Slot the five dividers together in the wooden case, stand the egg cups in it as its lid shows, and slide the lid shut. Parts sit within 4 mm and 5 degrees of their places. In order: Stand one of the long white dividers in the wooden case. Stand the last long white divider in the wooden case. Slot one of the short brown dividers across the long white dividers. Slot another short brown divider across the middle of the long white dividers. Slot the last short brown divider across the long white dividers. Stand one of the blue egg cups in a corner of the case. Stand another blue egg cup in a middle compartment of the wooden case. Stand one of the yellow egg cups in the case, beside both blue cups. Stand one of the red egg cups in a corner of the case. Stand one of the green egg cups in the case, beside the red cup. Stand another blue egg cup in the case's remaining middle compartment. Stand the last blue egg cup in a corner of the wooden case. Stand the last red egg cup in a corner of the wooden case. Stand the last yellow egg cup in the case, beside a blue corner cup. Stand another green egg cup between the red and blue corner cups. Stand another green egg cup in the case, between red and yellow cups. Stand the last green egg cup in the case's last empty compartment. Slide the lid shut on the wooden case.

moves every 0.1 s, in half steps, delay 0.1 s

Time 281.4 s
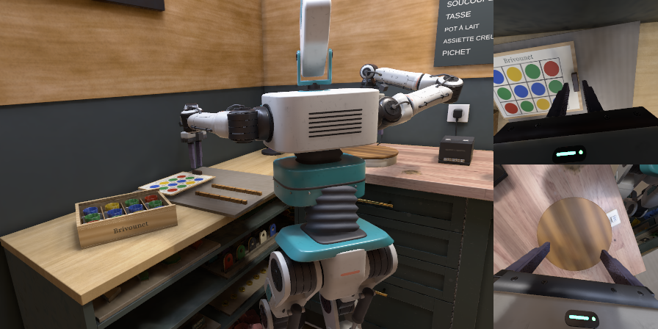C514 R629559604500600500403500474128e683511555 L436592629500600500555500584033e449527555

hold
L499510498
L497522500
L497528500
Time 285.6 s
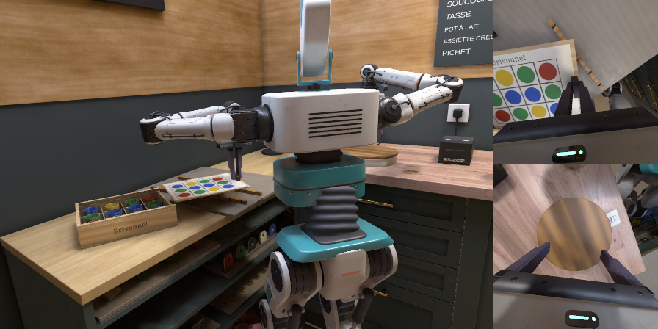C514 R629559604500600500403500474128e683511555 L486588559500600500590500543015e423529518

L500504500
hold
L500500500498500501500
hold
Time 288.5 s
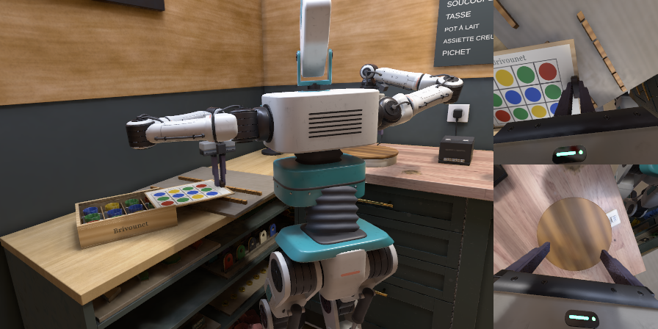C514 R629559604500600500403500474128e683511555 L469591552500600500588500548015e419529495

L439500467
L441500466
L441500466
L439498467
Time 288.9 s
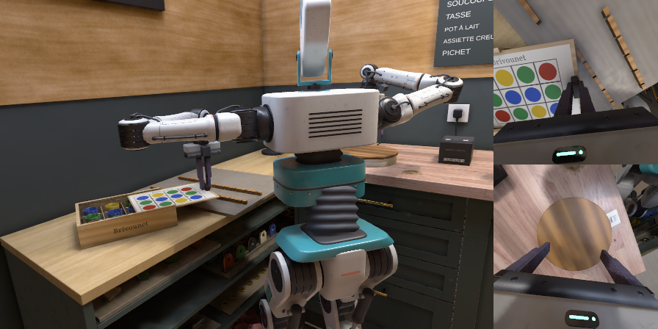C514 R629559604500600500403500474128e683511555 L455592544500600500588500548015e421526478

L439498467
L441500466
L441500466e519498448
L439500467
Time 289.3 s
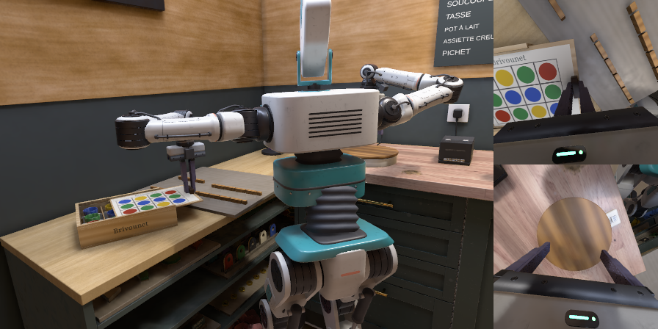C514 R629559604500600500403500474128e683511555 L442592537500600500588500548015e425523464

L439500467
L443500466
L454498473
L463498481
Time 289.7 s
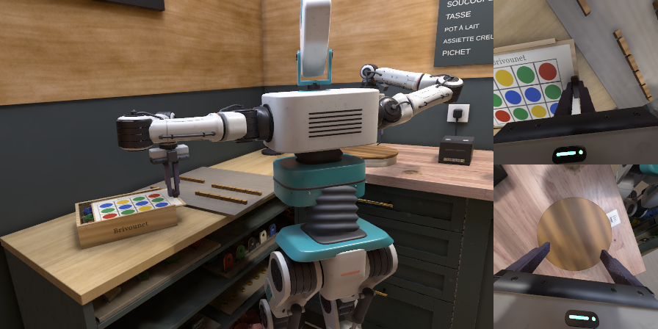C514 R629559604500600500403500474128e683511555 L428592529500600500588500548015e430522455

L473500486
L482500491
L489500493
hold
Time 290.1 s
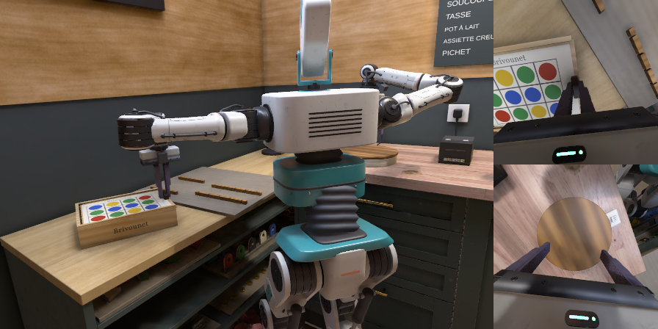C514 R629559604500600500403500474128e683511555 L422592526500600500588500548015e431521452

L499500498
hold
hold
L500500500500500500515
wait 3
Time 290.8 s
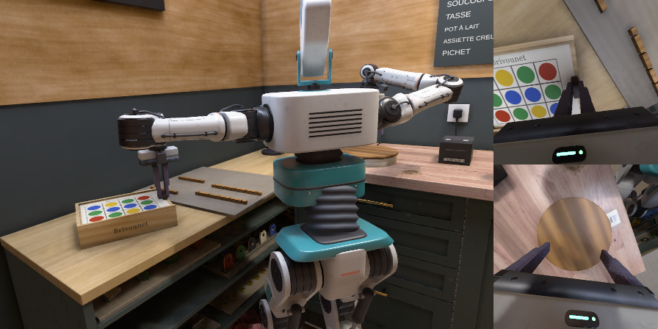C514 R629559604500600500403500474128e683511555 L422592526500600500588500548015e432521452

hold
hold
L500490500
L500472500
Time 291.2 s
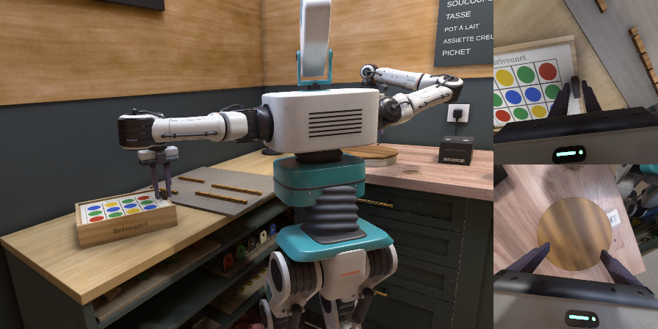C514 R629559604500600500403500474128e683511555 L421592526500600500588500548030e432521452

L500452500
L500432500
L500422500e494508508
L500420500
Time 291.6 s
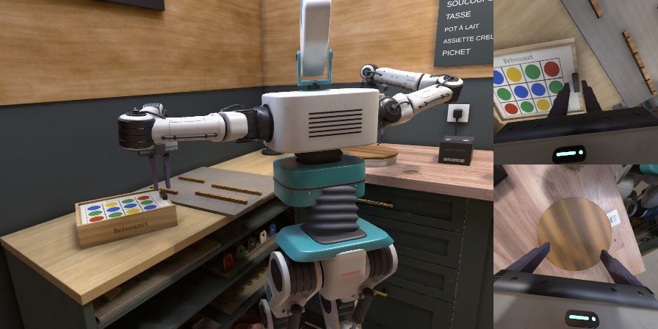C514 R629559604500600500403500474128e683511555 L421581526500600500588500548030e431521452

L500430500
L500446500e495486509
L500466500e498482504
L500486500
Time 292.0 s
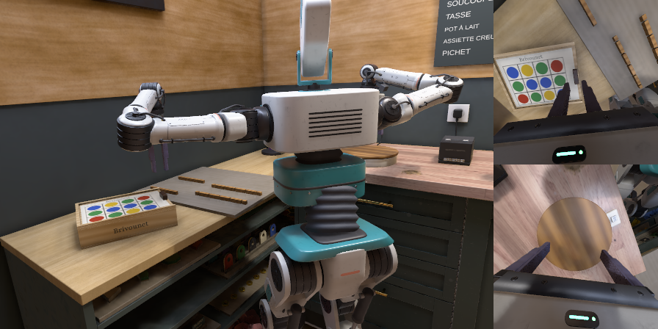C514 R629559604500600500403500474128e683511555 L421566526500600500588500548030e430521455

hold
hold
hold
hold
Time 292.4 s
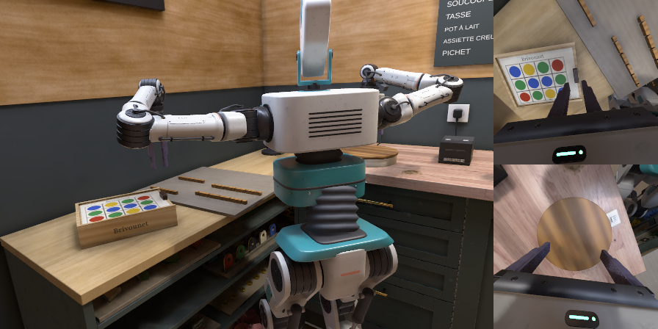C514 R629559604500600500403500474128e683511555 L421564526500600500588500548030e430520455

hold
hold
hold
hold
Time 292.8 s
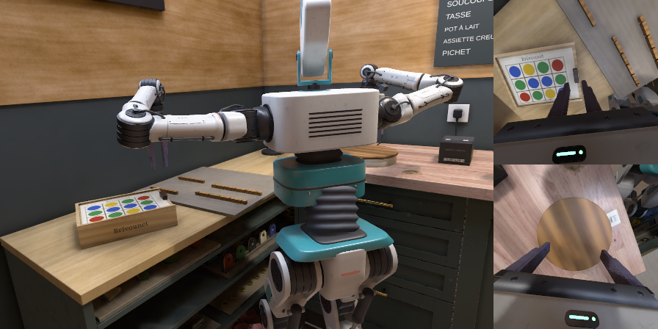C514 R629559604500600500403500474128e683511555 L421564526500600499588500548030e430520455

hold
hold
hold
hold
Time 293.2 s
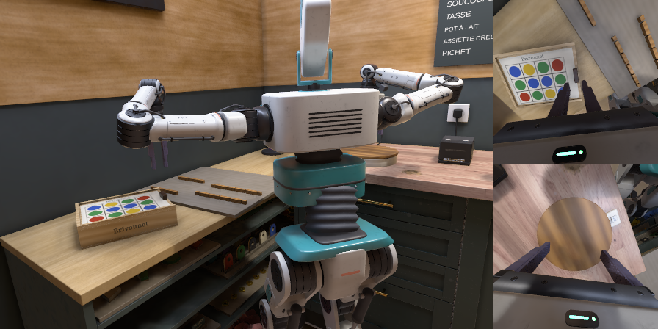C514 R629559604500600500403500474128e683511555 L421564526500600499588500548030e430520455

done
